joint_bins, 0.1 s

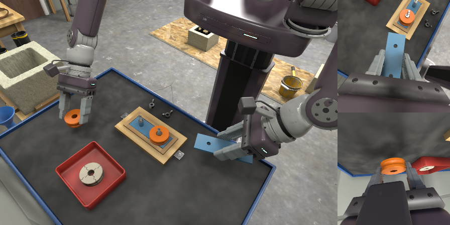R joints 10 49 36 63 96 20 58, 640 -211 51, 58 24 -78, -38 92 0, 56. L joints 18 27 43 83 62 43 40, 482 187 110, 23 -55 -80, -93 -37 -1, 44. Torso joints 889. Base. Camera 773 251 532, -51 -41 -75, -64 77 2

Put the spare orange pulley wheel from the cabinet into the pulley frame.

127 119 128 137 123 130 129 125 128 128 128 128 128 128 128 91 128 128 128 128
